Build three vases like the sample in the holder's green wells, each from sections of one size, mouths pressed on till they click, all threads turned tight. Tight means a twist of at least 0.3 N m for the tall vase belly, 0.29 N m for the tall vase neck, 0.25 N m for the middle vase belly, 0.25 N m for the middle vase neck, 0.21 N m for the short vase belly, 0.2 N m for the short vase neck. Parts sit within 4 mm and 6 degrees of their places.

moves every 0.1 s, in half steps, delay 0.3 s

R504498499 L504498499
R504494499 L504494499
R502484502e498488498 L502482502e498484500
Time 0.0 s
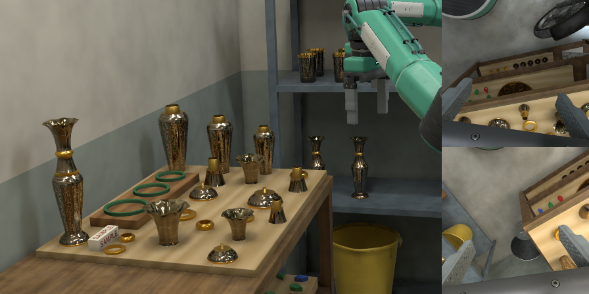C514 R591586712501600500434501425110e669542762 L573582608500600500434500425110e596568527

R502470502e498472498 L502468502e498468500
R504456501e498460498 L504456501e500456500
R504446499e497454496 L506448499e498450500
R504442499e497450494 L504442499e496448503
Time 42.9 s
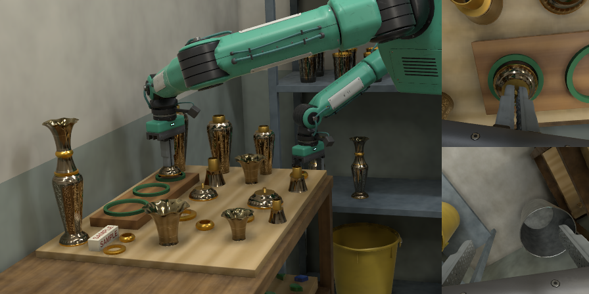C514 R559670778500600500434500425110e637569804 L455629708499600500444500417005e490550624

hold
L502498500
L504502499
L504506499
L504508499
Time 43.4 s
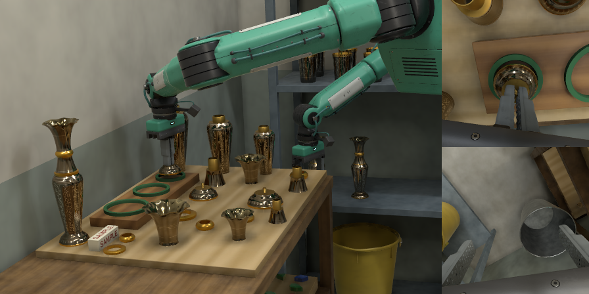C514 R559670778500600500434500425110e637569804 L455628708499600500444500417005e490550624

L502508500
L502508500
L502508500
L502508498
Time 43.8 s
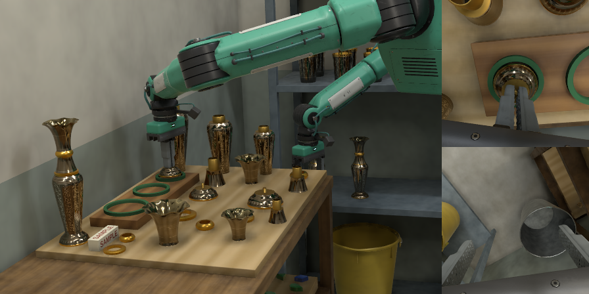C514 R559670778500600500434500425110e637569804 L455630708499600500444500417005e490551624

L502508498
L502496500
hold
hold
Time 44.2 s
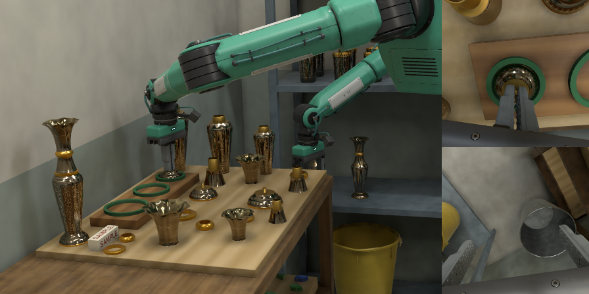C514 R560670778500600500434500425110e637569804 L455632708499600500444500417005e491552625

hold
hold
hold
L504498499500500500532
hold
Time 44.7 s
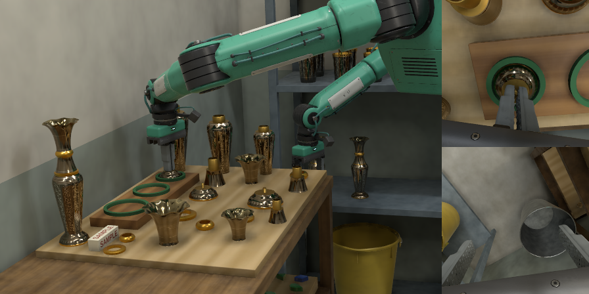C514 R559670778500600500434500425110e637569804 L455632708499600500444500417005e491552625

hold
L502498498
hold
L502486500
L502470500
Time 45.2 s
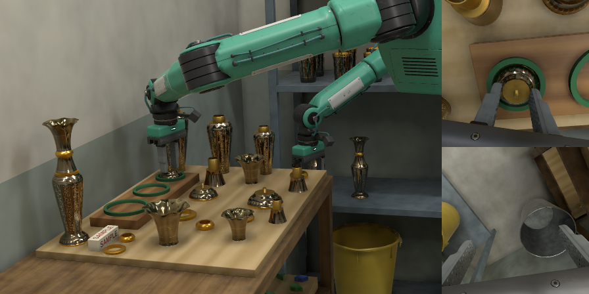C514 R559670778500600500434500425110e637569804 L455632708500600500444500417037e491552625

L509458492
L521452480
L537462459
L553476435
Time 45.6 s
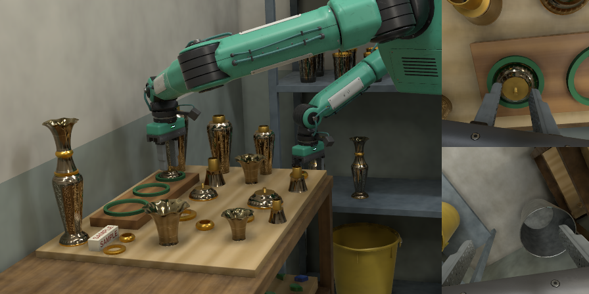C514 R559670778500600500434500425110e637569804 L455628708499600500444500417037e490550623

L567494421498500500500e510486419
L570506416e514488420
L569516420e517494426
L562524430
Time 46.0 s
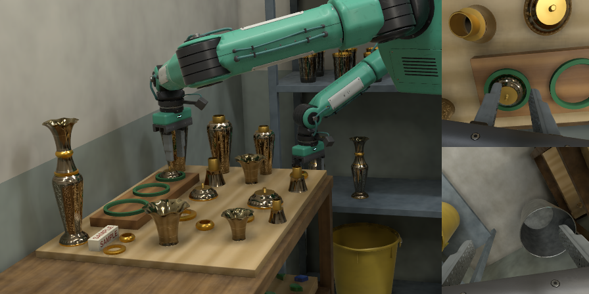C514 R559670778500600500434500425110e637569804 L462622699499600500444500417037e491548612

L546528451
L526528473
L512520490
hold
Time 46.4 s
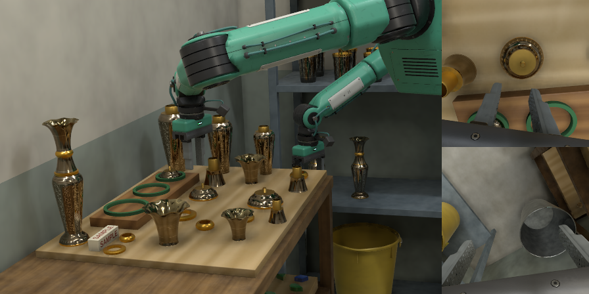C514 R559670778500600500434500425110e637570804 L477626682499600500444499417037e495546593

hold
hold
L502510500
L502524500
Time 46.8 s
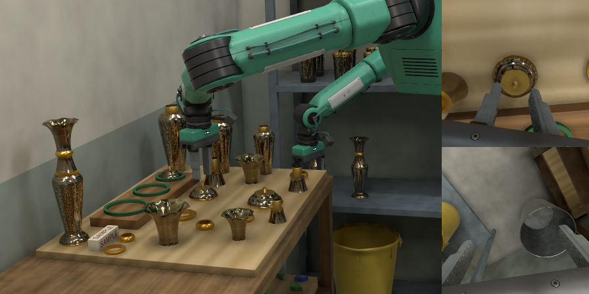C514 R559670778500600500434500425110e637570804 L479630679499600499444499417037e495547592

L502530500
L502526502
L502516500
hold
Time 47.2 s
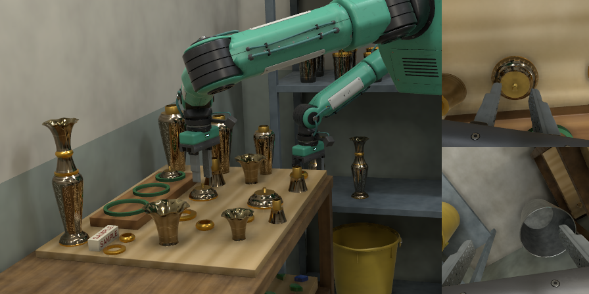C514 R559670778500600500434500425110e637570804 L479633679499600499444499417037e495548593

hold
hold
L502496502500500500464
hold
